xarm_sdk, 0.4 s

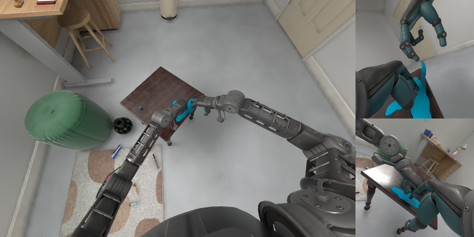R 462 -210 542, 3 4 -100, 76 65 5, 66, tips 15 6 124, 24 88 125, 7 88 125, -10 40 66. L 526 -154 465, 17 -42 -89, -55 71 -44, 0, tips 21 -44 81, 18 -48 125, 6 -44 75, -10 -40 67. Base. Head -15 69. Camera 214 -15 1159, 35 -9 -93, -26 -97 0
right.set_servo_cartesian([461.7, -209.7, 541.9, 177.0, -0.5, 130.9])
right.set_gripper_position(586)
right.move_thumb(14.6, 6.3, 124.0)
right.move_index(24.2, 87.5, 125.5)
right.move_middle(6.6, 87.5, 125.0)
right.move_ring(-10.1, 40.4, 66.1)
left.set_servo_cartesian([525.7, -153.9, 465.2, -153.6, -6.4, -145.4])
left.set_gripper_position(0)
left.move_thumb(20.8, -43.9, 80.5)
left.move_index(17.6, -47.7, 124.5)
left.move_middle(6.0, -43.9, 74.5)
left.move_ring(-10.2, -39.8, 66.7)
base.move(0.0, 0.0, 0.0)
head.move(-15.1, 68.8)

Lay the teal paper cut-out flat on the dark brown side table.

right.set_servo_cartesian([461.5, -208.7, 541.6, 177.0, -0.6, 130.9])
right.set_gripper_position(585)
right.move_thumb(14.7, 6.1, 123.9)
right.move_index(24.1, 87.3, 125.5)
right.move_middle(6.5, 86.6, 125.0)
right.move_ring(-10.0, 40.4, 66.2)
left.set_servo_cartesian([526.2, -151.9, 456.2, -153.6, -6.4, -145.4])
left.move_thumb(21.2, -44.5, 80.2)
left.move_index(17.5, -47.9, 124.9)
left.move_ring(-10.2, -39.8, 66.6)
base.move(-0.1, 0.1, 0.0)
